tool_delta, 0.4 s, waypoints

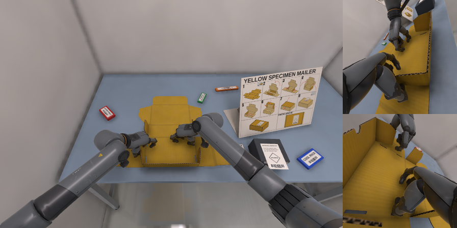R 57 711 415, 0 100 1, -94 0 33, 25, tips 18 18 108, 26 74 109, 6 44 75, -13 41 67. L -120 684 360, 7 100 6, -76 9 -64, 25, tips 17 -18 108, 27 -75 109, 6 -44 75, -13 -40 67. Base. Head 0 50. Camera 1493, 0 77 64, 100 0 0

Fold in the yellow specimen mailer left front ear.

R501499505501500500503t500501501i500504503m500501501r500500499 L531470505500503536500t500500500i500498502m500500499r500500500 B500500500
